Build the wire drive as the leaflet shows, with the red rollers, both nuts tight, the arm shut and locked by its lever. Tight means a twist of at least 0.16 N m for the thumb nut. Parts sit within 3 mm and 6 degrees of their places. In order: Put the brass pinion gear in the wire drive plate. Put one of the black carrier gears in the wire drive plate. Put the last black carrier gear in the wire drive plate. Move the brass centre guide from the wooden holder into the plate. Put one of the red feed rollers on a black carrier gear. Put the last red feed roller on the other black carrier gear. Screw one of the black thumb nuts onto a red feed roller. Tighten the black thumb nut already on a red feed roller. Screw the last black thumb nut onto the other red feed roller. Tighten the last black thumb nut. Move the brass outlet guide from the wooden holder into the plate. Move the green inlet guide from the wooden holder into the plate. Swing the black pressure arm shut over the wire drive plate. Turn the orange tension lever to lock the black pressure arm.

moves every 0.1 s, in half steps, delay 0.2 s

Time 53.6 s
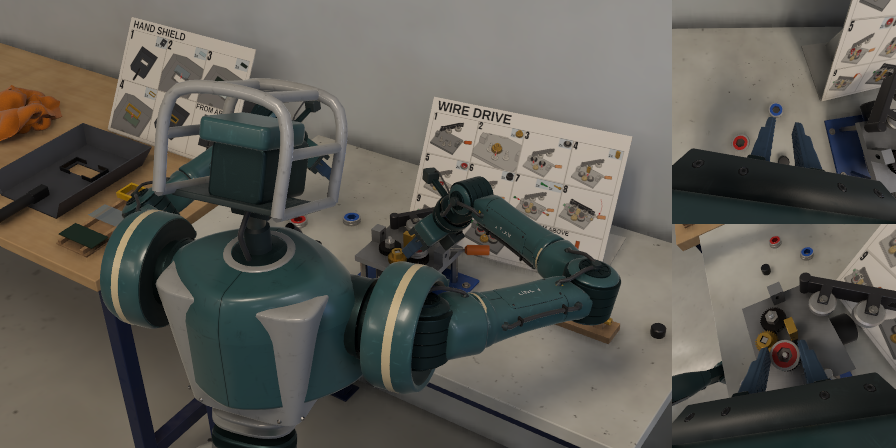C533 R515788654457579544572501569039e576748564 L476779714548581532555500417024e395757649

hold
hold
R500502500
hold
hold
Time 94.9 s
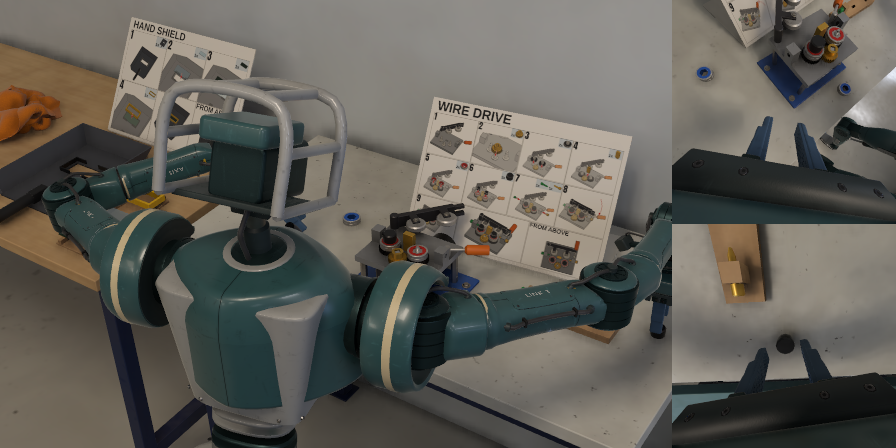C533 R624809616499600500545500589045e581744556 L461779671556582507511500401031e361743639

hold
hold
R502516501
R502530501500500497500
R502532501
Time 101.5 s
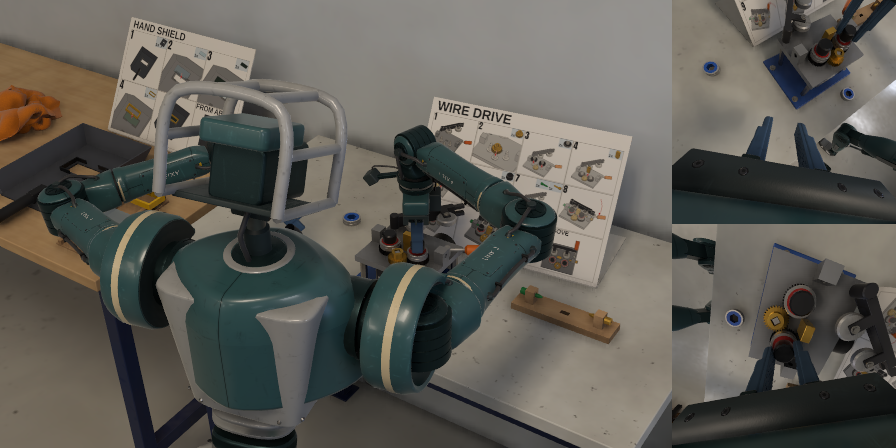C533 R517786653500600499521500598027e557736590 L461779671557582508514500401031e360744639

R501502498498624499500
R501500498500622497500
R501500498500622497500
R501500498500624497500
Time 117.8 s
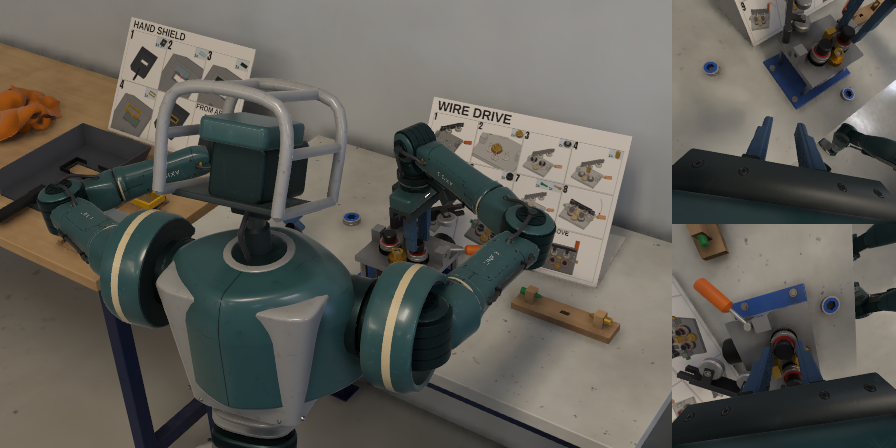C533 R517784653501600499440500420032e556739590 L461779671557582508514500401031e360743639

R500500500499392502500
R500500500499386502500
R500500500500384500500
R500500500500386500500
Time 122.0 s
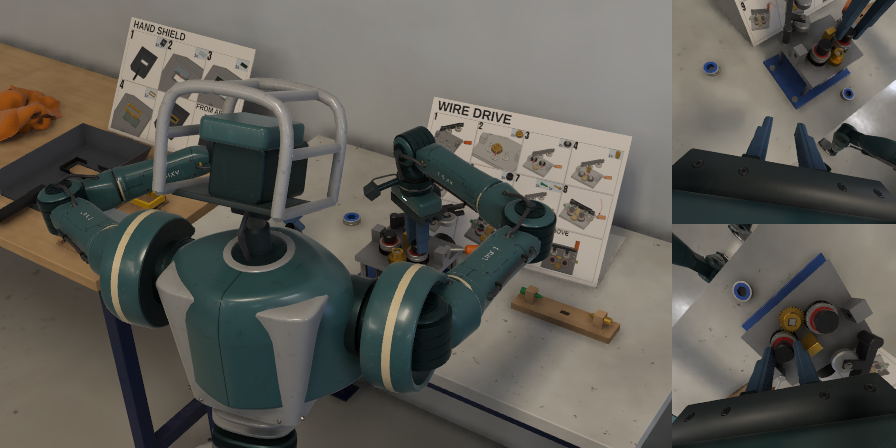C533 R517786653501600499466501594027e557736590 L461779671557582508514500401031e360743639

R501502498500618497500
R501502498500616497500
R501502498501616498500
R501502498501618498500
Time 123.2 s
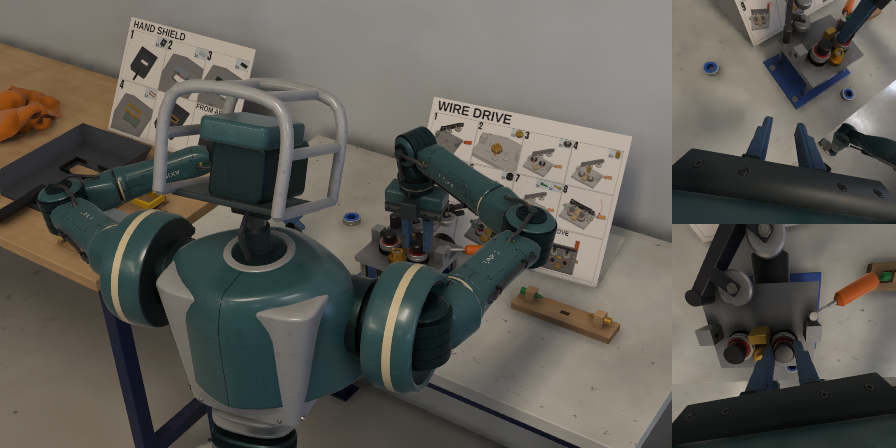C533 R517786653500600500587500450028e557738590 L461779671557582508514500401031e360743639

hold
hold
hold
R503502500500502500510
R503502500500502500505
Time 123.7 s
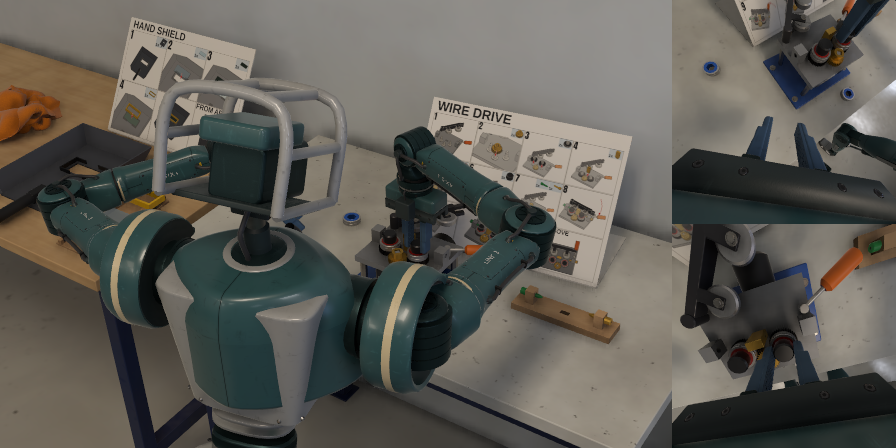C533 R517786653500600499576499435027e556739590 L461779671557582508514500401031e360743639

R500500500
hold
hold
R500500500
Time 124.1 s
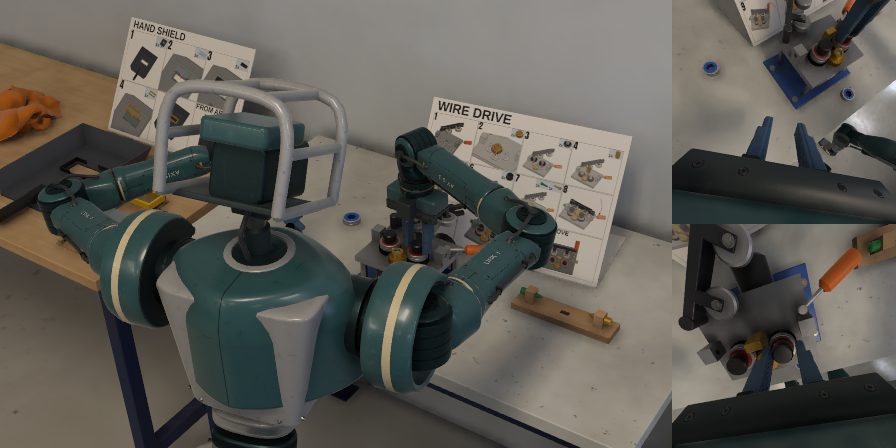C533 R517787653500600499576499435032e556739590 L461779671557582508514500401031e360743639

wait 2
R500478500
R507460498501496498500
R539458486507480495500
R576474471512460492500
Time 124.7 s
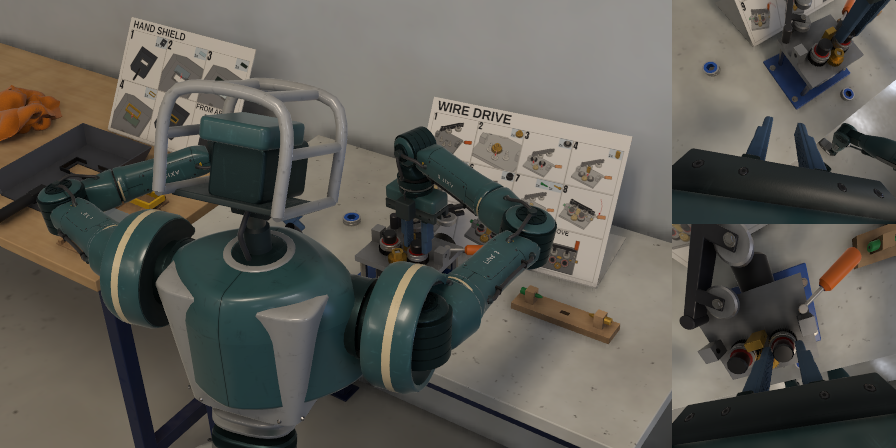C533 R517784653500600499576499435032e557737590 L461779671557582508514500401031e360743639

R607494460515446492500
R615510457519440493500
R619520455521436494500
R617524454522436496500
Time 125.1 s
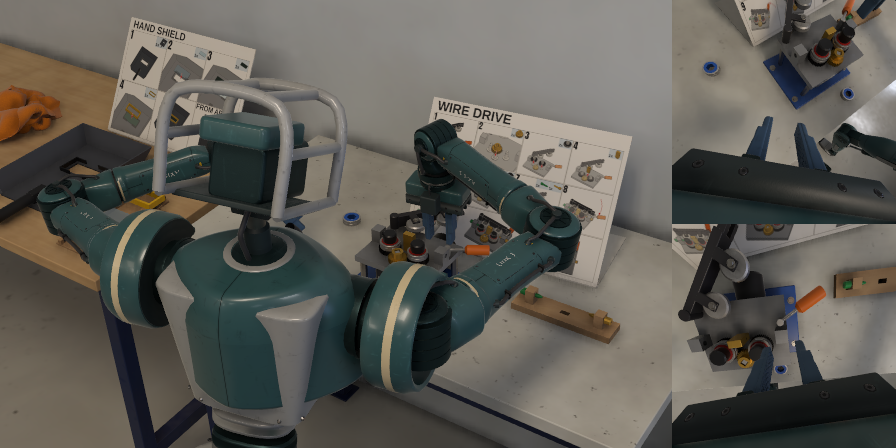C533 R530779648504600507589500455032e567735581 L461779671557582508514500401031e360743639

R615524454521436497500
R613526453521438500500
R612528454521438503500
R610532453522438506500
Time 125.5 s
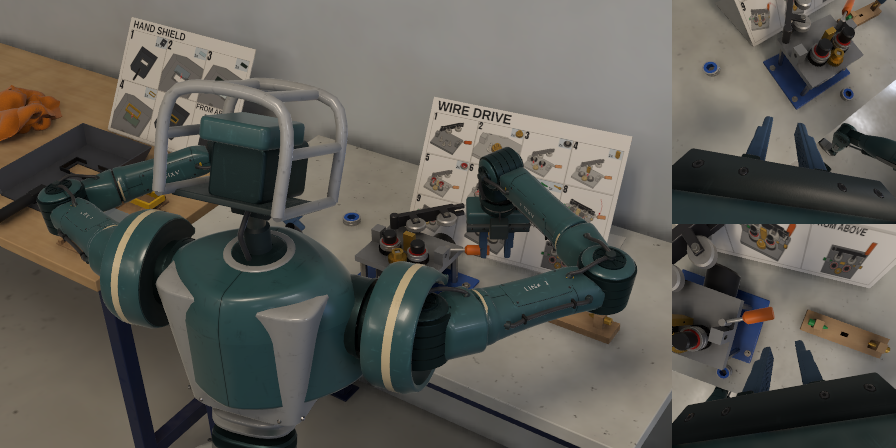C533 R558785638498597526600501504032e583740550 L461779671557582508514500401031e360743639

R607534453522438506500
R605534453520438507500
R603536452519438509500
R597536452518440510500
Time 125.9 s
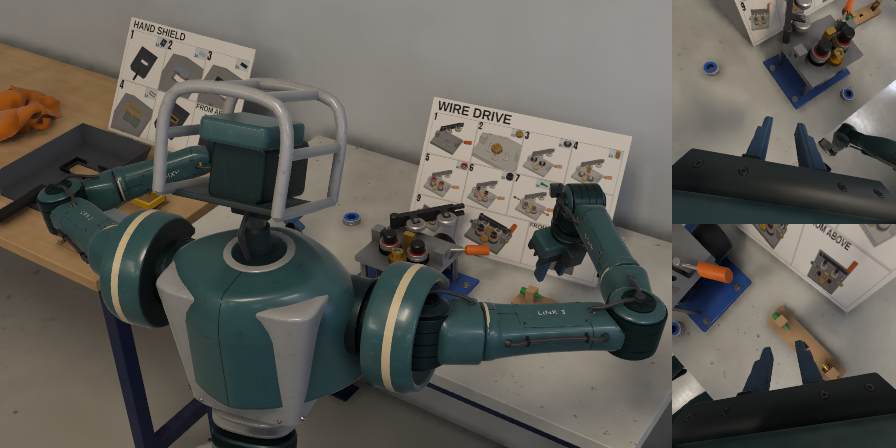C533 R580791628480591536589501546032e586743533 L461779671557582508514500401031e360743639

R581534459515450510500
R559532472509462508500
R533528484505478504500
R514522493
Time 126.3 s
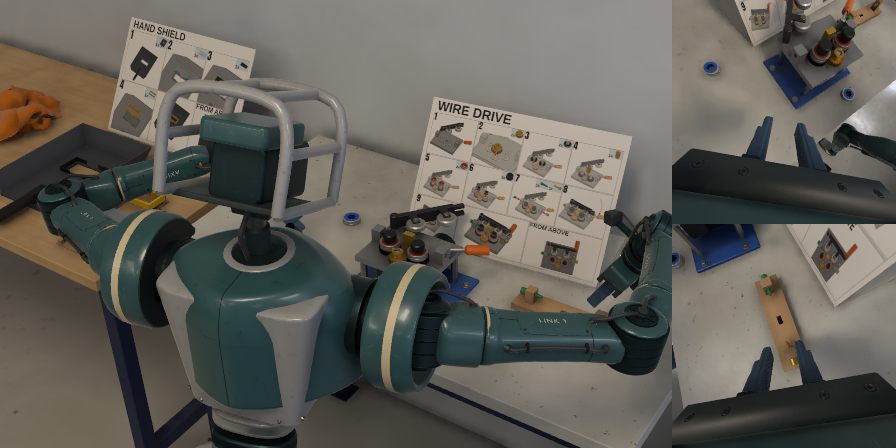C533 R598797620462585535567500574032e585746534 L461779671557582508514500401031e360743639

R501514498
R500506500
hold
hold
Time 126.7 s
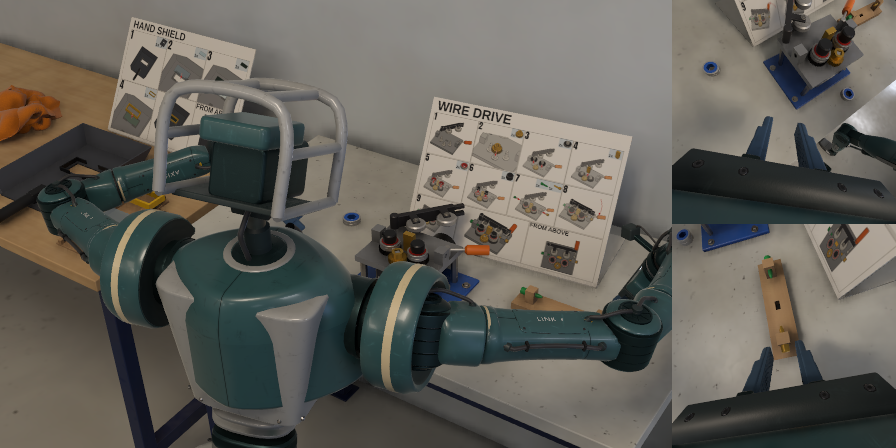C533 R602802618457584533560500580032e585748538 L461779671557582508514500401031e360743639

hold
R500514500
R500528500
R500538500
R500536500
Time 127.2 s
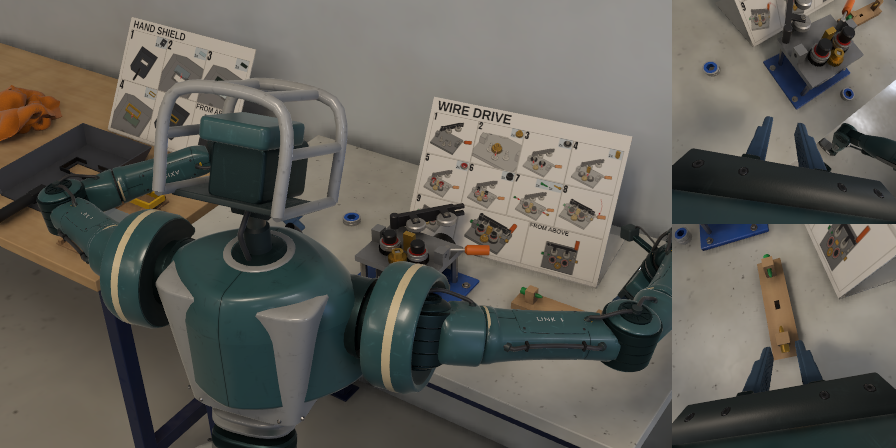C533 R602804618457584533560500580032e584749538 L461779671557582508514500401031e360743639

R499528502
R499516502
hold
hold
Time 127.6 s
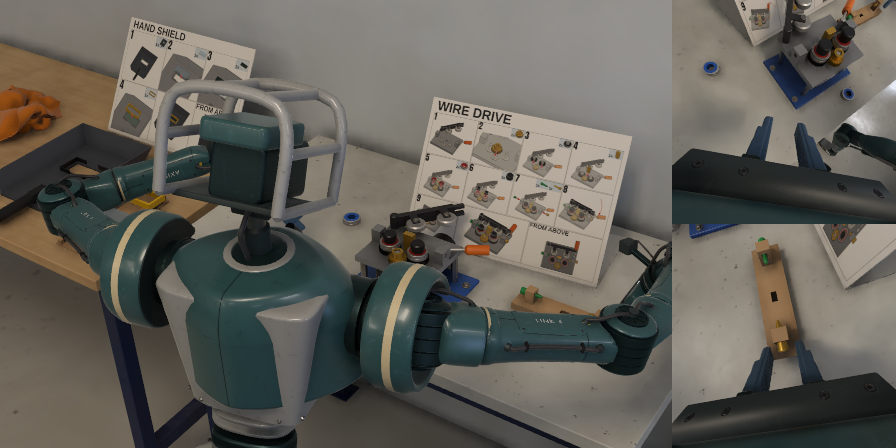C533 R602810618457584533560500580032e584751539 L461779671557582508514500401031e360743639

R500500500499500502468
hold
R500500500
hold
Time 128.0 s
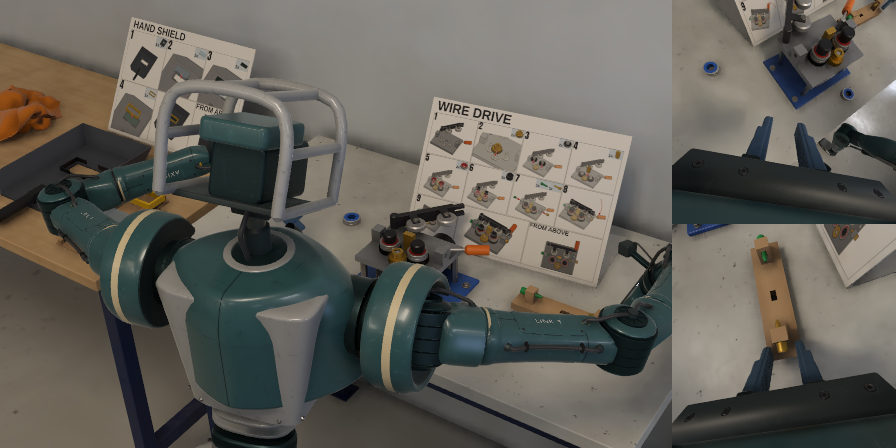C533 R602811618457584532560500580030e584751540 L461779671557582508514500401031e360743639

hold
hold
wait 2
R509500492
R519500485
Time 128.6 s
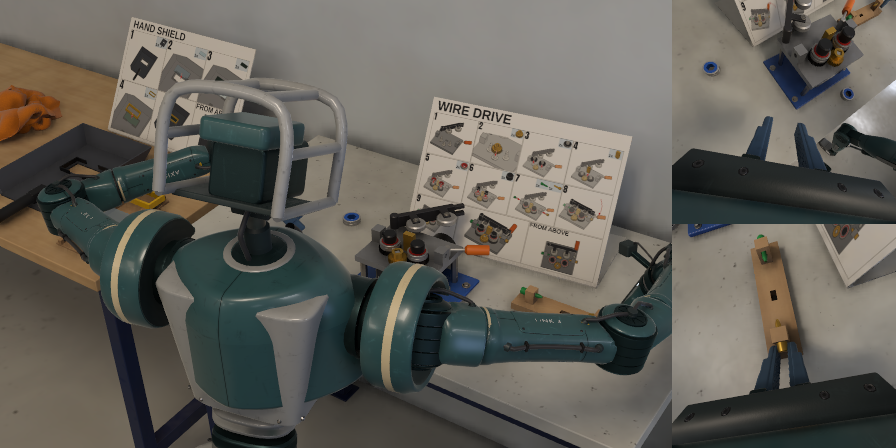C533 R602811618456584532560500580012e584751540 L461779671557582508514500401031e360743639

R526500480
R530500478
R527500478
R520496483
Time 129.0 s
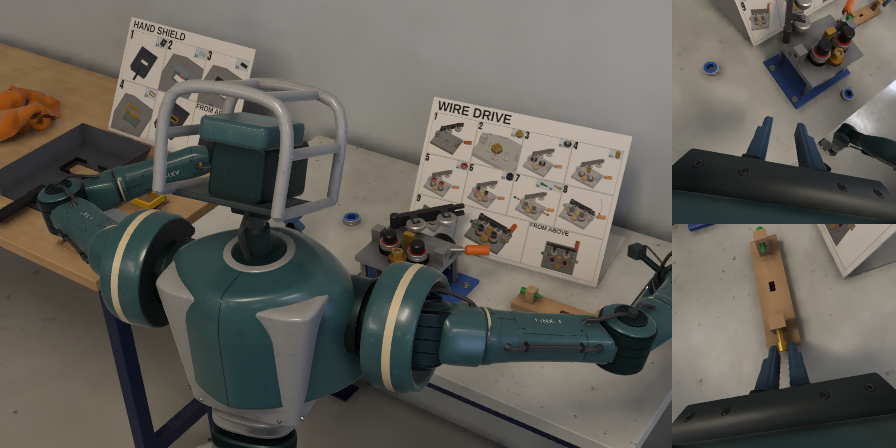C533 R606811615456584532560501580012e584751540 L461779671557582508514500401031e360743639

R509480492
R496462502
R464450517
R434446530
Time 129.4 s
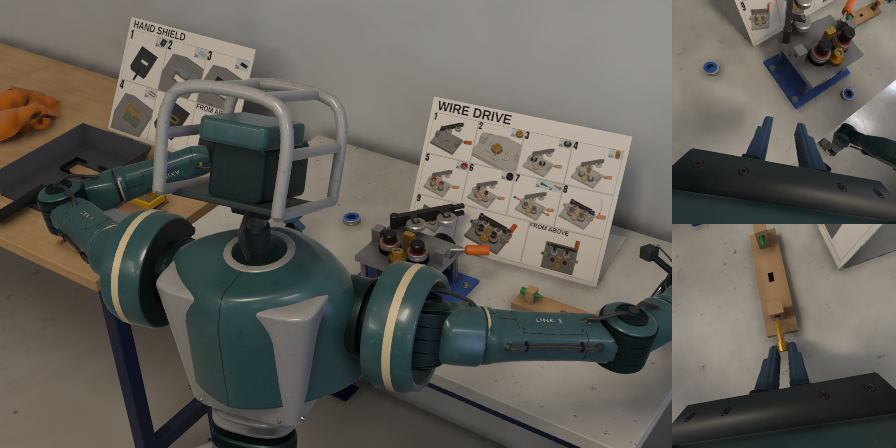C533 R609807613456584532560500580012e584750539 L461779671557582508514500401031e360743639

R408458542e505482476
R395470547502498501500e503486487
R388478548
R388478548
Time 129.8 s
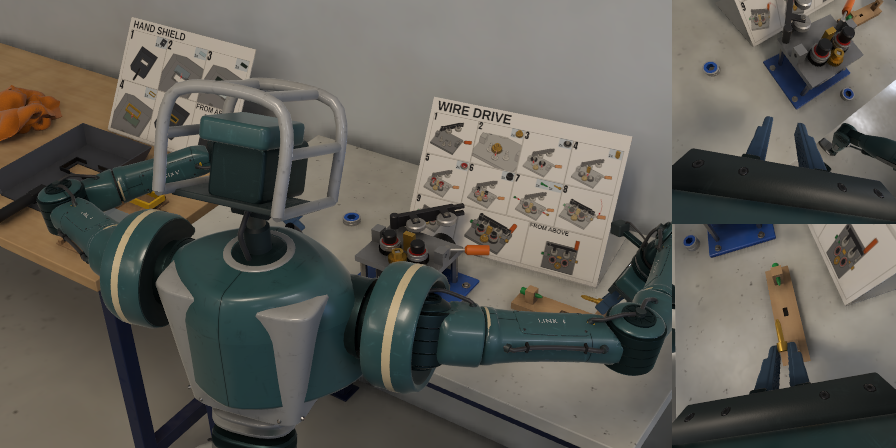C533 R595799619457584532560500580012e585747534 L461779671557582508514500401031e360743639

R387478550500500500500
R389478551
R390480550
R391480548
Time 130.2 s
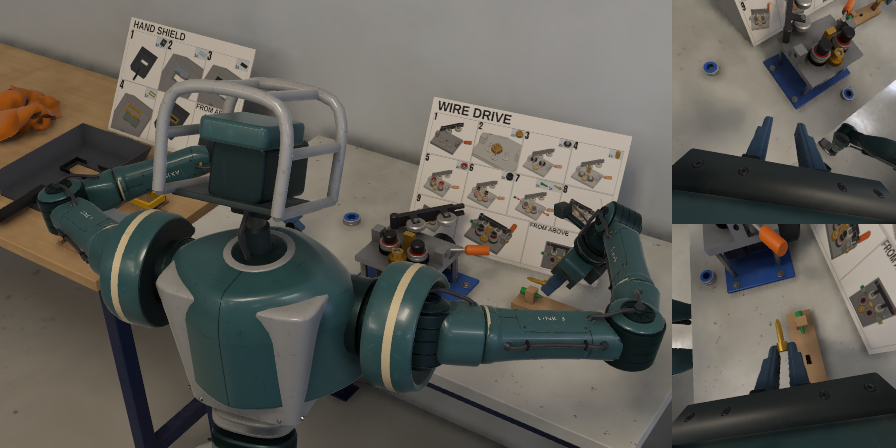C533 R568794630457584532560500580012e585746538 L461779671557582508514500401031e360743639

R394480545
R405482542
R427492532
R448502523500500500500
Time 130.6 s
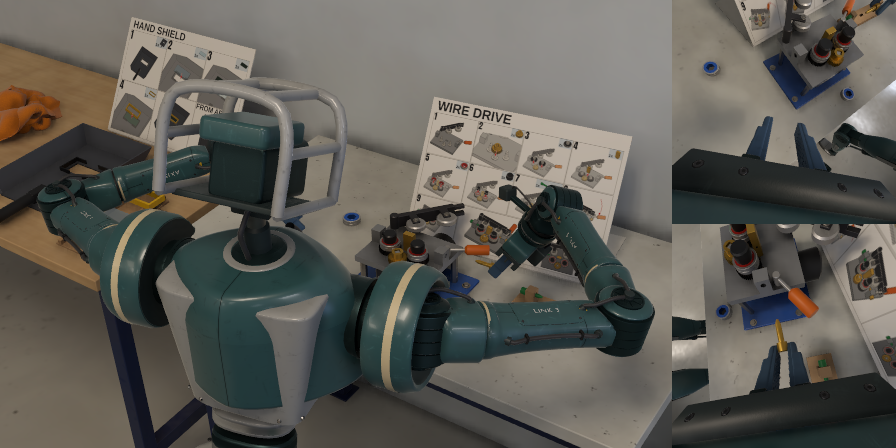C533 R547790639456584532559500580012e583747547 L461779671557582508514500401031e360743639

R474508512e495498517
R492510503
R500506500
hold
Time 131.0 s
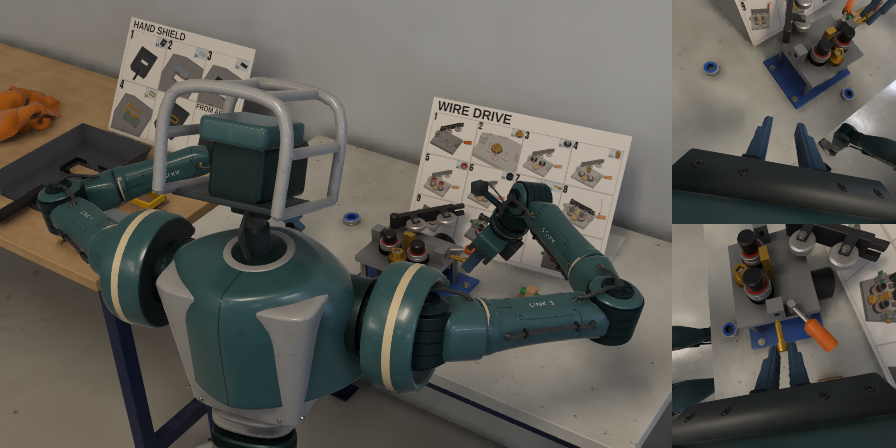C533 R540791642457584532559500580012e582747552 L461779671557582508514500401031e360743639

hold
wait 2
R496502505
R492502509502502501500
R489502509
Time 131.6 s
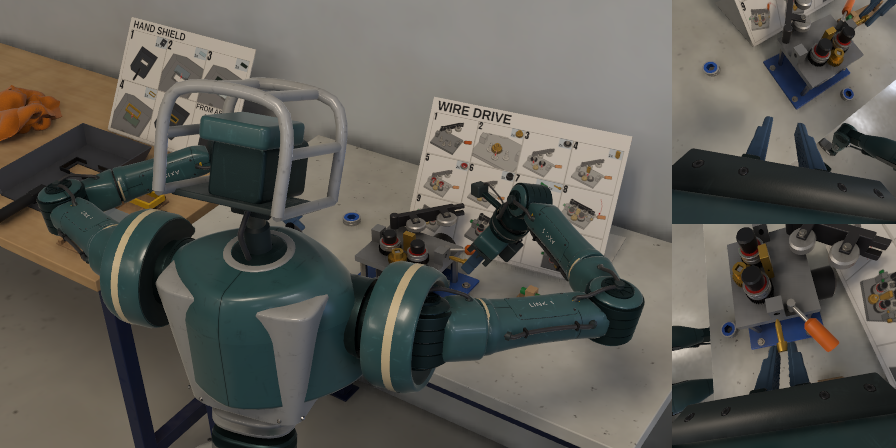C533 R540791642456584532559500580012e582747552 L461779671557582508514500401031e360743639

R491500508
R486500509
R485500511
R482500514
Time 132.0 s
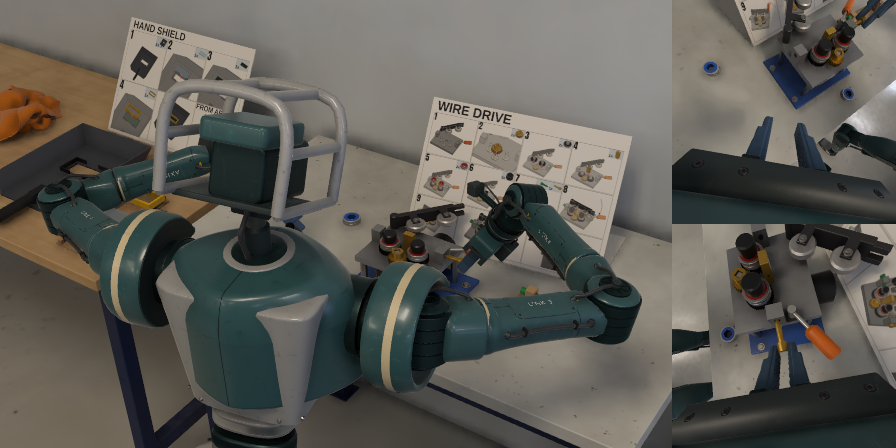C533 R538792644456584533560500580012e581748553 L461779671557582508514500401031e360743639

R482500514
R482500514
R484500512
R489500509
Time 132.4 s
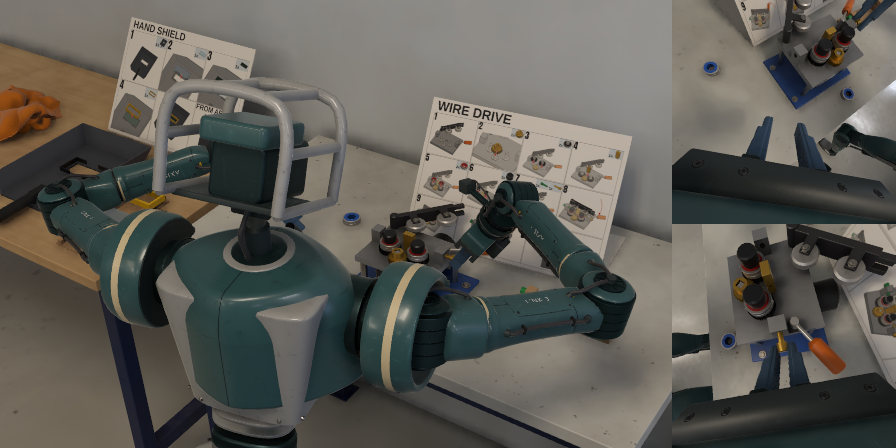C533 R534792647456584533560500580012e580748556 L461779671557582508514500401031e360743639

R492500506
R496500505
hold
hold
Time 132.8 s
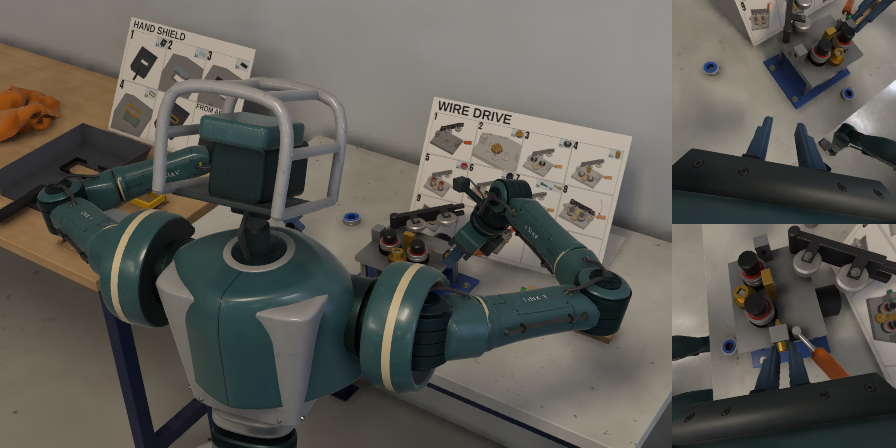C533 R532792648456584533560500580012e579749559 L461779671557582508514500401031e360743639

R499500502500500500510
R499500502500500500508
hold
hold
hold
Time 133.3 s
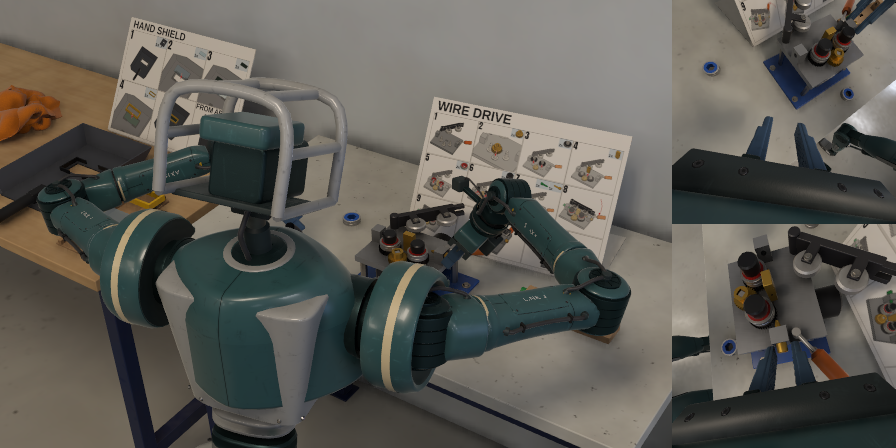C533 R532792648456584533560500580021e579749559 L461779671557582508514500401031e360743639

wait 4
R500478500
R506458500498500499511
R534448498495500493500
R568460493489500488500
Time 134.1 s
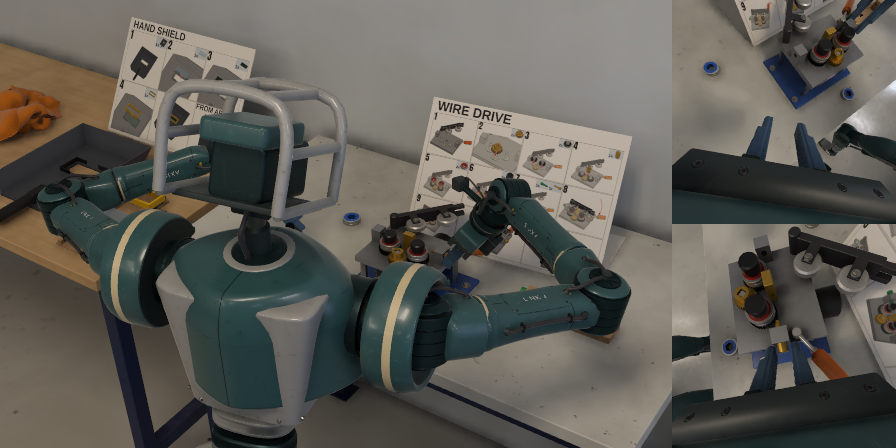C533 R532789649456584533560500580020e579747559 L461779671557582508514500401031e360743639

R603488489486500482500
R618522487484500478500
R617550488484500478500
R596564491487500481500
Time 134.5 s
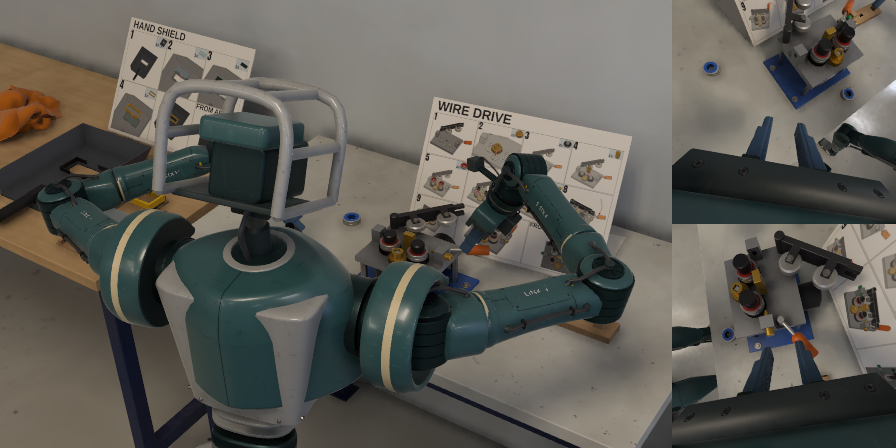C533 R547784647465590526560500580031e580742559 L461779671557582508514500401031e360743639

R561570495491500486500
R527564497
R508546499
R503526500
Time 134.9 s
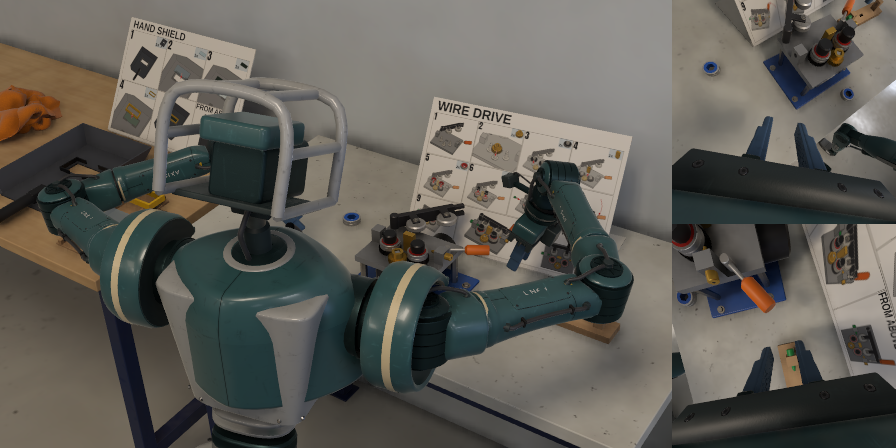C533 R564796646475595519560500580031e579745560 L461779671557582508514500401031e360743639

R499510502
hold
hold
hold
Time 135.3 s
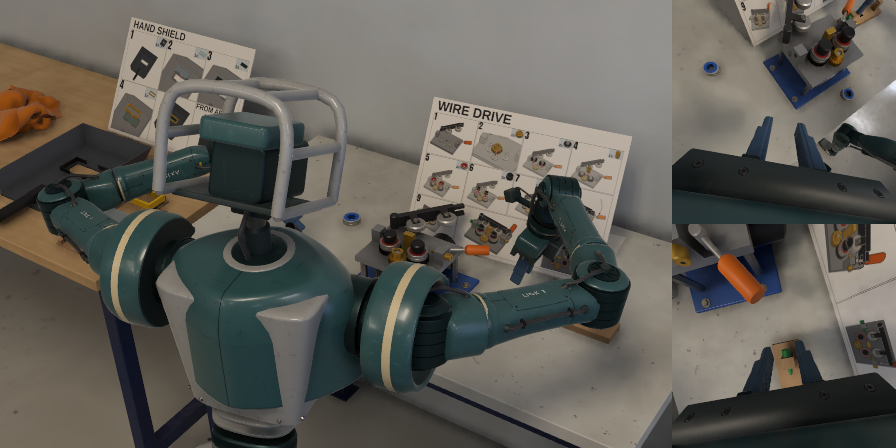C533 R565801646476595519560499580031e579746560 L461779671557582508514500401031e360743639

hold
R500512500
R500528500500498500500
R500538500
R500536500
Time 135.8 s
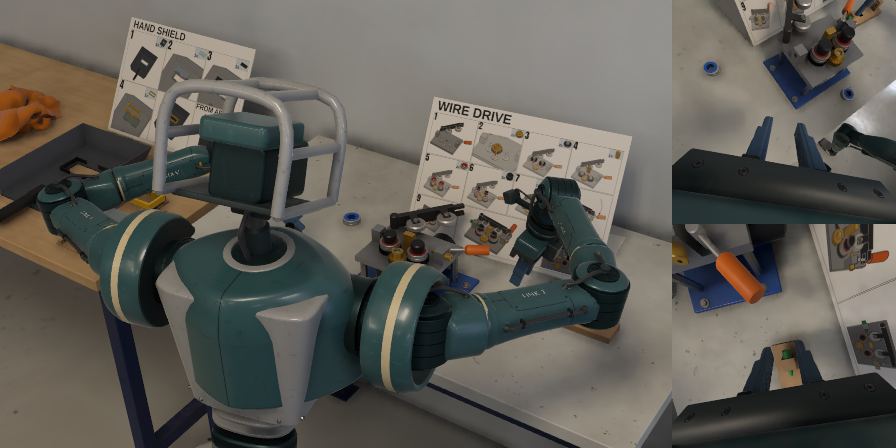C533 R565803646476595519560500580031e579747560 L461779671557582508514500401031e360743639

R498526499
R500516500
hold
hold
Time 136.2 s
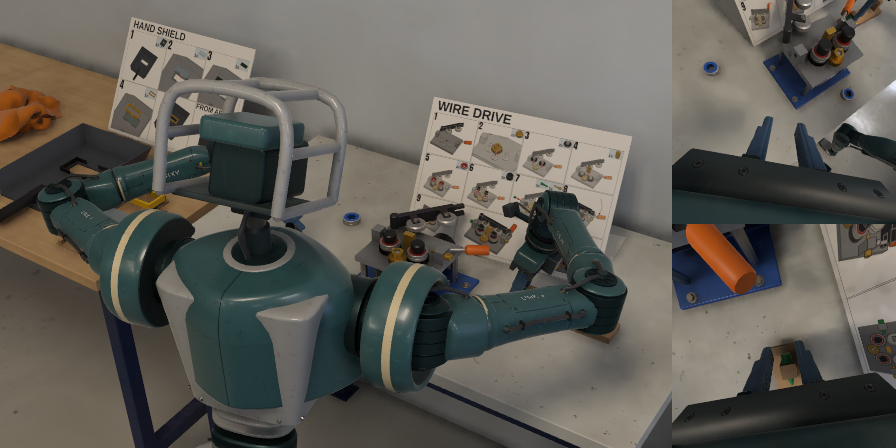C533 R565809646475595519559500580031e578749560 L461779671557582508514500401031e360743639

hold
R500500500499500502469
hold
hold
hold
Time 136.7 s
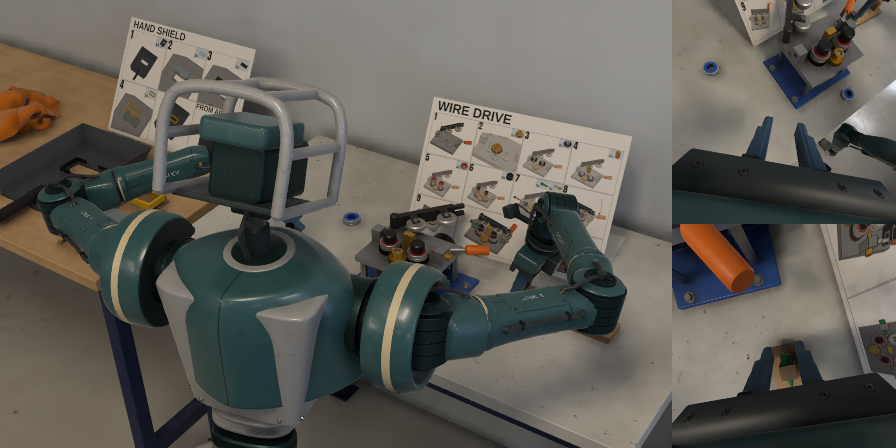C533 R565810646475595518559500580027e578750561 L461779671557582508514500401031e360743639

hold
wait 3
R491500508
R480500514
R472498520
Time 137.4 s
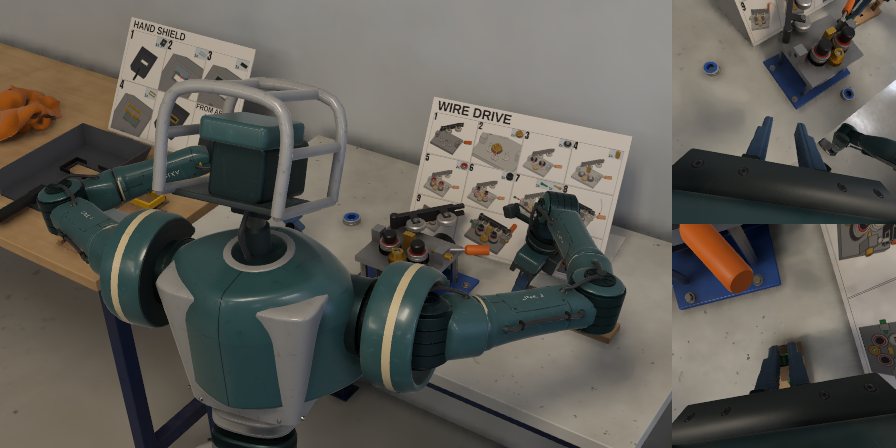C533 R565810646475595518559500580012e577750561 L461779671557582508514500401031e360743639

R470498522
R473498522
R480496517
R489478509
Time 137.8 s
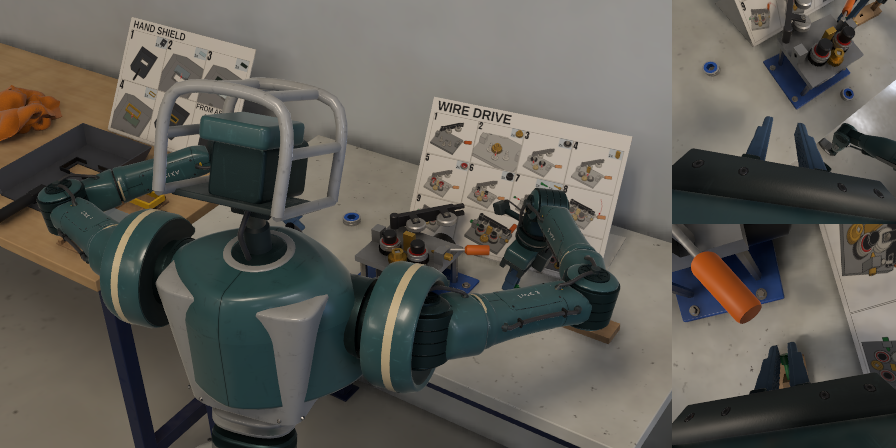C533 R560809649475595518559500581012e576750564 L461779671557582508514500401031e360743639

R495454503
R499420502e510458498
R497394500
R489380504
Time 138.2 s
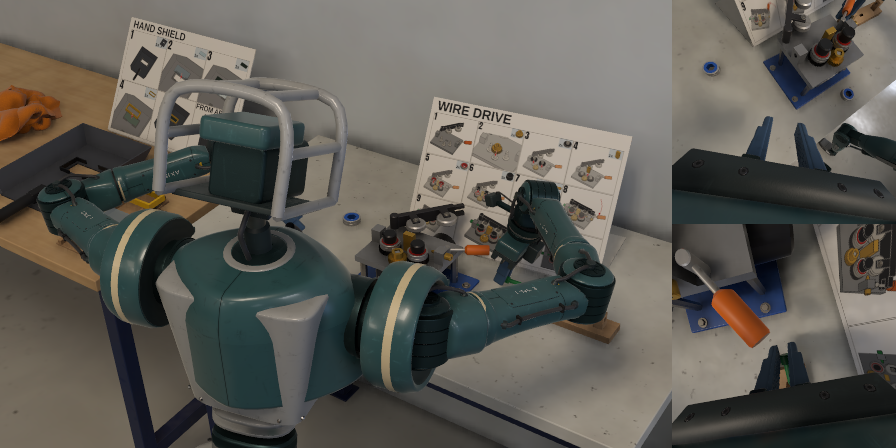C533 R557805652475595518559500580012e575748567 L461779671557582508514500401031e360743639

R472386510
R435422526
R401466541
R381494550
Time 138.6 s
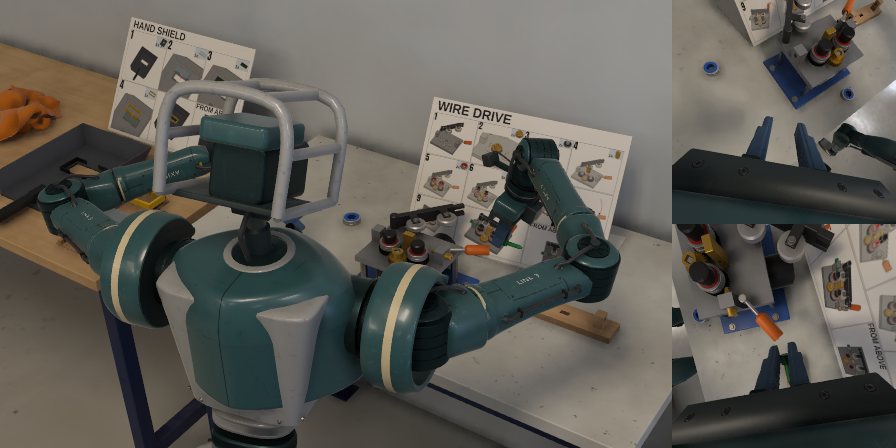C533 R554782652475595519559500580012e576738568 L461779671557582508514500401031e360743639

R379502551
R379506551
R379506551501500498500
R380504549
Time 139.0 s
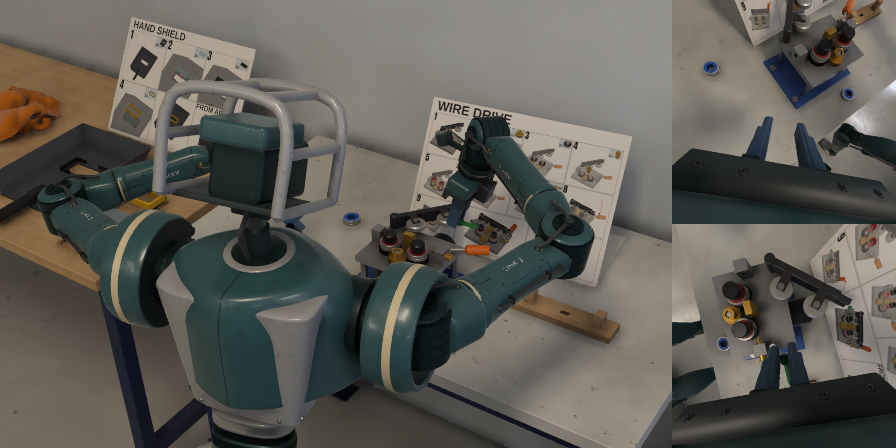C533 R529778663475595518559501580012e564736584 L461779671557582508514500401031e360743639

R381504548
R390504544
R406506537
R441514525
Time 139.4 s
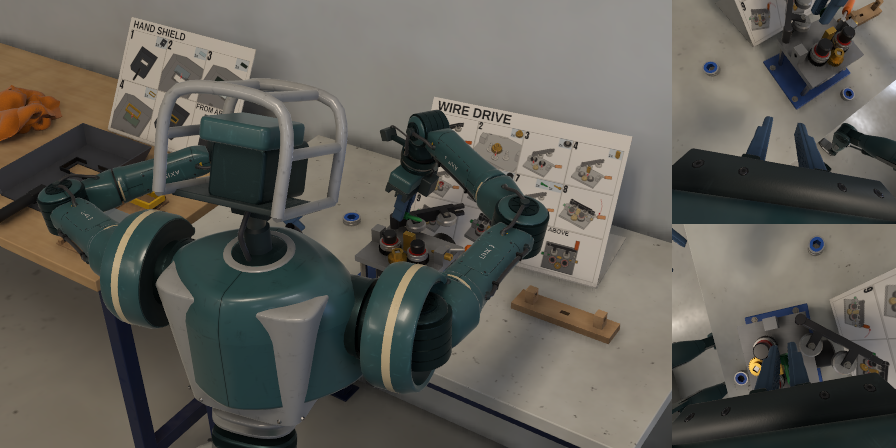C533 R507779671476595518559500581012e551735594 L461779671557582508514500401031e360743639

R470522513
R489518506
hold
hold
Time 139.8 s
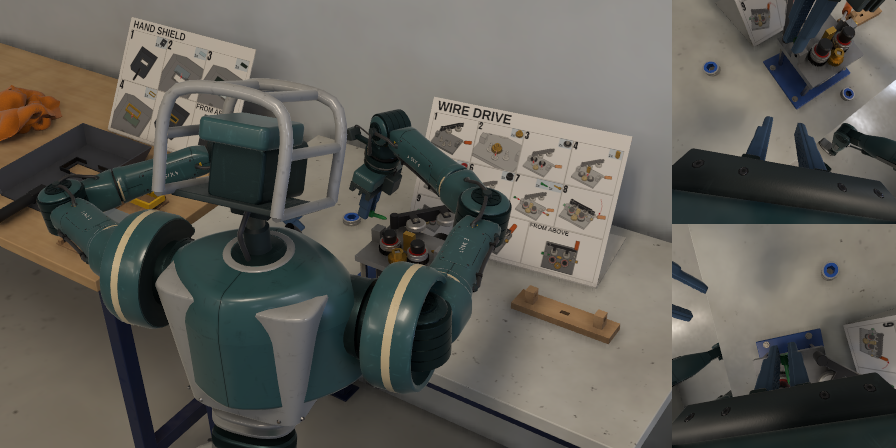C533 R493782677476595518559500580012e540736600 L461779671557582508514500401031e360743639

hold
hold
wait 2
R487504512
R473510522499500502500
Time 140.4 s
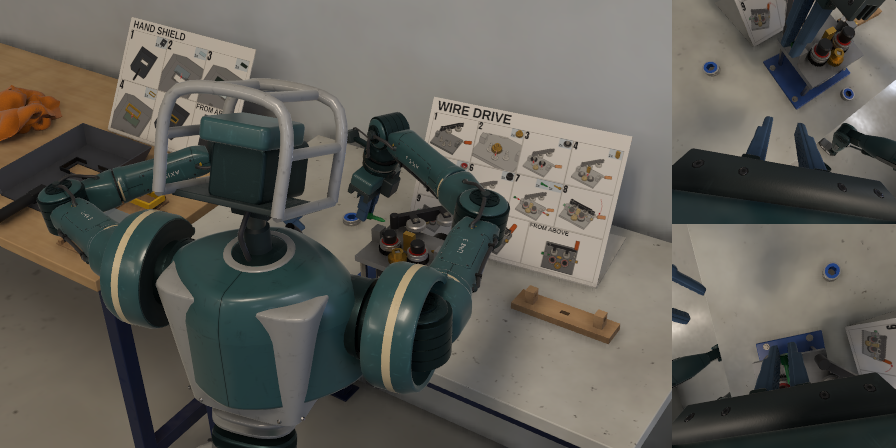C533 R492782677476595518559500580012e539736600 L461779671557582508514500401031e360743639

R468520525
R473530522
R485534514
R496532505502502501500
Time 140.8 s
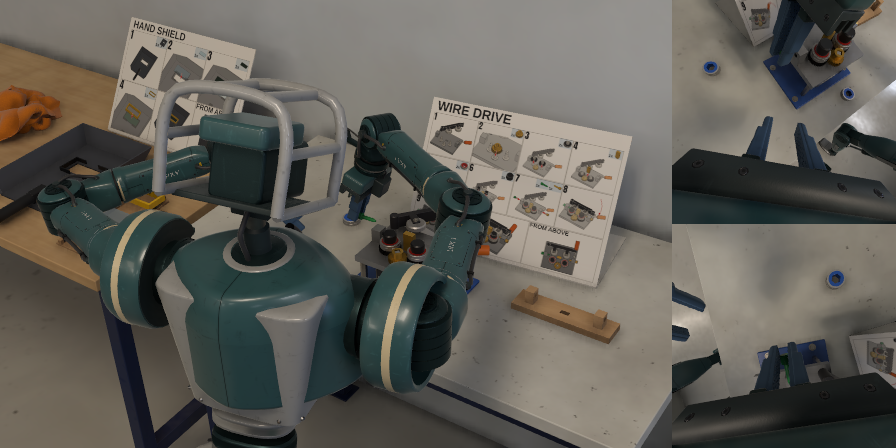C533 R487785681475595517559501581012e533737603 L461779671557582508514500401031e360743639

R504520498
R507508495
R507500495
R509500492
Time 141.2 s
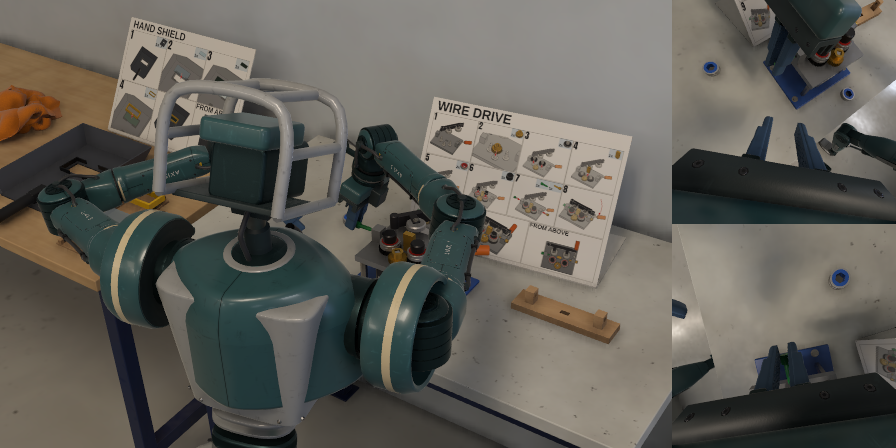C533 R487791682475595518560501580012e531740603 L461779671557582508514500401031e360743639

R514500491
R515500489
R516500488
R518500486
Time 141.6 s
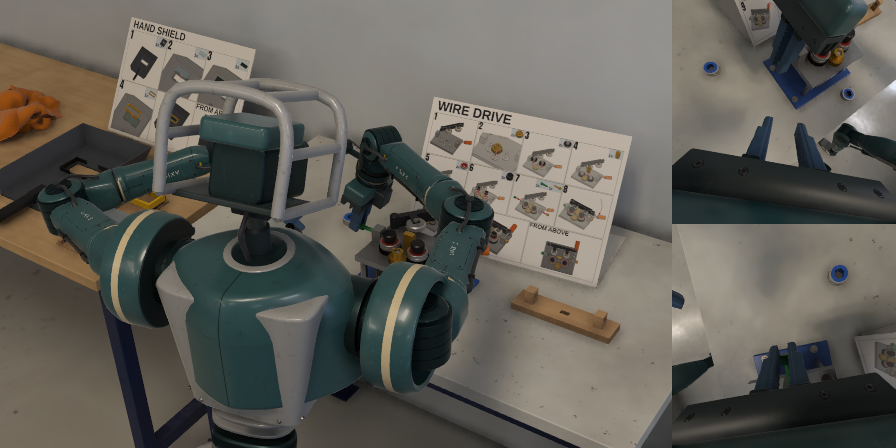C533 R489791680475595518560500580012e535740602 L461779671557582508514500401031e360743639

R518500486
R516500488
R512500489
R509500492
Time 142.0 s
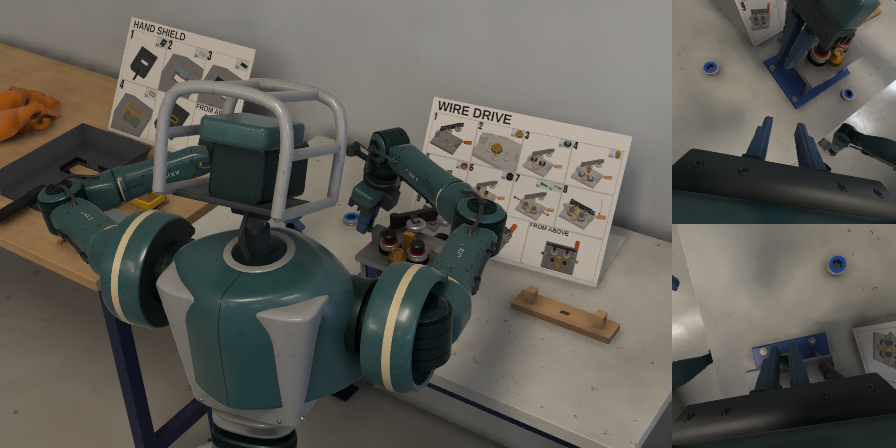C533 R493791677475595518560501580012e540740600 L461779671557582508514500401031e360743639

hold
R503500497498500499500
hold
hold
R503500497500500500510
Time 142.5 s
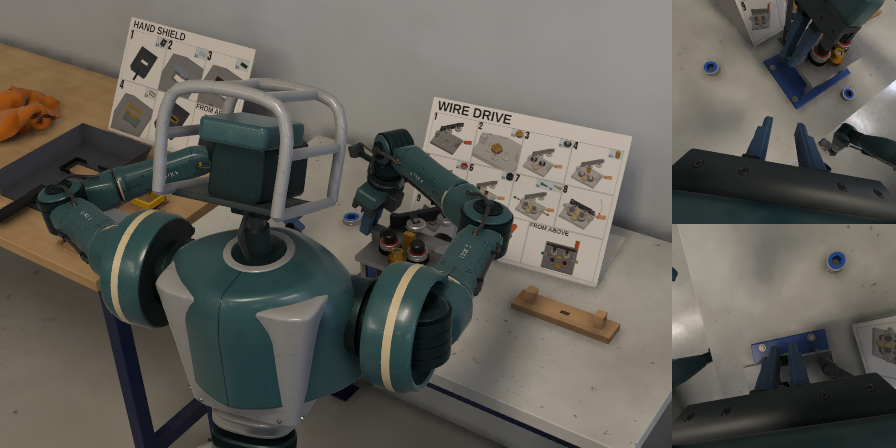C533 R494791677475595518560500580012e541740599 L461779671557582508514499401031e360743639

R503500497500500500508
hold
R502500501
hold
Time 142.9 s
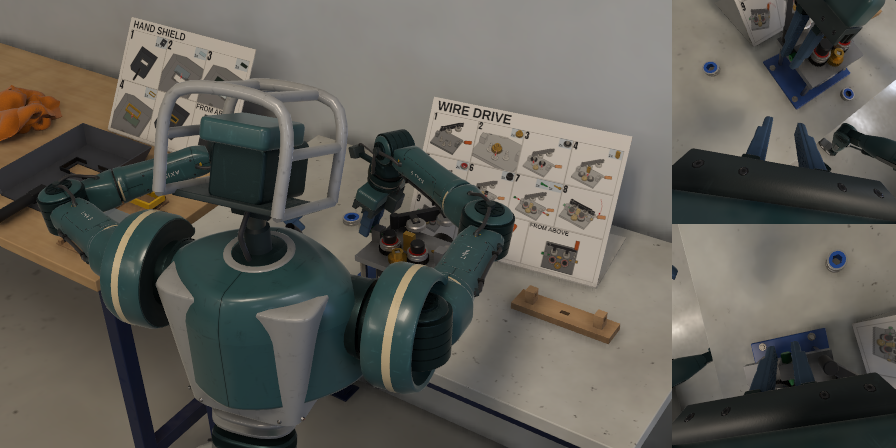C533 R494791676474595518560501580020e541741599 L461779671557582508514500401031e360743639

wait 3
R501478498
R505456491500502500500 L504500501500500500489
R519440463505506504500 L520500504
R535444432506512508500 L545500510502498501500
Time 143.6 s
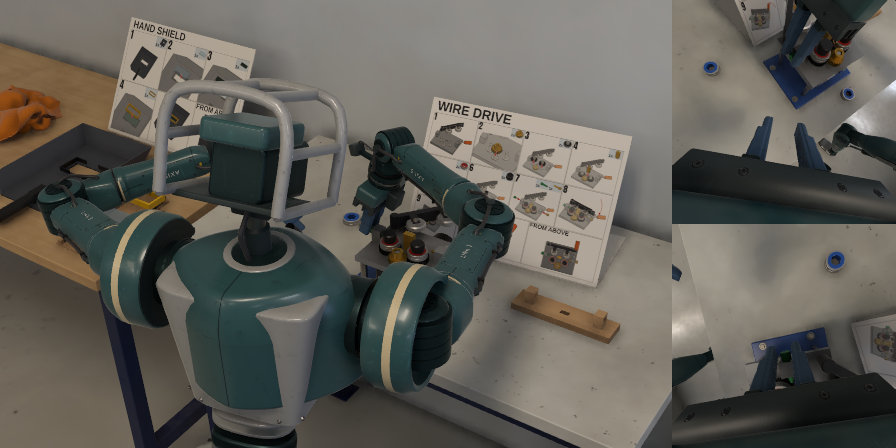C533 R494786676475595519560500580020e542738599 L461779671557582508514500401027e361744639

R551464409509516511500 L581498517502496501500
R557488393511518512500 L608498525
R559504387511520512500 L622498530500494500500
R560506385511520512500 L627498531501494498500
